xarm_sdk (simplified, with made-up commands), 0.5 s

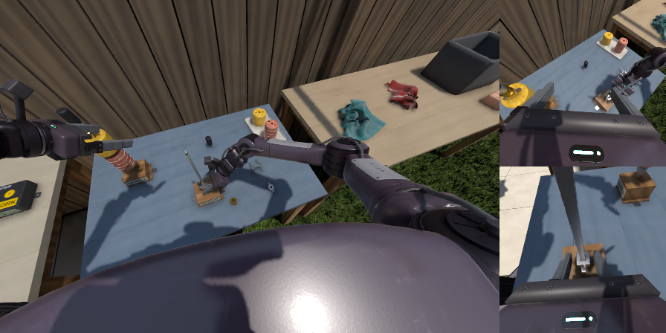R 442 122 91, -12 73 -67, 99 16 0, 41. L 480 297 402, 59 -42 -69, -58 -81 0, 110. Base. Camera 121 -10 741, 50 -10 -86, -19 -98 0
right.set_servo_cartesian([441.7, 121.8, 90.5, -179.9, -48.1, 99.2])
right.set_gripper_position(319)
left.set_servo_cartesian([480.2, 297.3, 401.9, -179.9, -46.1, -35.7])
left.set_gripper_position(850)
base.move(0.0, 0.0, 0.0)

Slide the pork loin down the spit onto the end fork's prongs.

right.set_servo_cartesian([450.5, 72.3, 107.4, -179.7, -47.9, 98.3])
right.set_gripper_position(396)
left.set_servo_cartesian([480.2, 297.4, 402.0, -179.9, -46.2, -35.8])
base.move(0.1, -0.2, 0.0)
